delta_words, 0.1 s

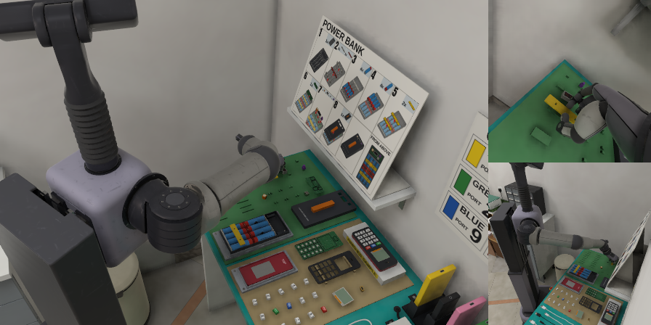R 90 1028 1089, -6 98 17, 94 0 34, 5, tips 15 26 90, 16 50 92, 6 37 57, -8 34 51. Base. Camera 1052, 0 67 74, 100 0 0

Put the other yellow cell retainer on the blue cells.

R left 9 up 19 near 50 ccw 1 close 5t501506498i501494498m500500498r500500499 B500500500
